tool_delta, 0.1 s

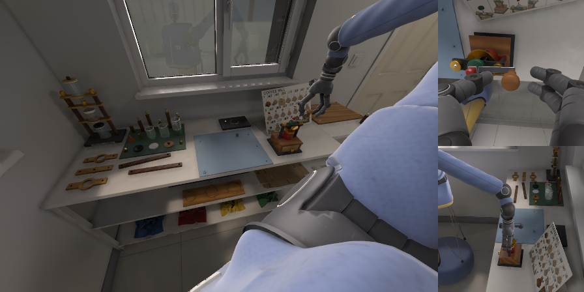R 496 401 724, -6 100 -3, 98 7 17, 63, tips 0 -43 170, 15 43 172, -15 42 172. Base. Camera 627, 0 66 75, 100 0 0

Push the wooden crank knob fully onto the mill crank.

R500500497500500500501t500499501i500500500m500500500 B500500500
